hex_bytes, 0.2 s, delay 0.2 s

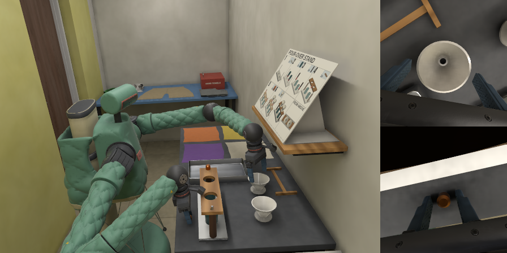R -47 790 931, 17 98 0, 0 0 -100, 41. L 281 709 1109, 12 99 -11, -66 0 -75, 109. Base. Camera 1626, -2 38 93, 100 6 0

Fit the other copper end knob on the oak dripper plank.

800800800800800800FCC800800800800800800021800800800
